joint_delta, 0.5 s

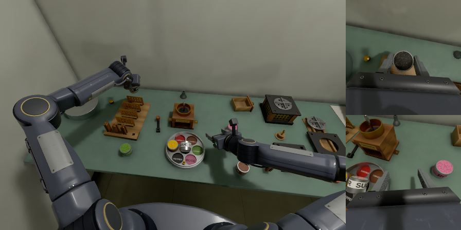R joints 54 60 60 129 33 -40 80, 502 -139 83, 71 33 -62, 41 -91 -1, 72. L joints 35 57 57 71 90 -51 40, 716 313 160, 62 8 -78, 12 -99 -1, 51. Torso joints 510. Base. Head 7 49. Camera 50 10 720, 64 8 -76, 12 -99 0

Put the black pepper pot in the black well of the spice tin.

R543480510426548449531500 L523391512771446503711494 B500500500
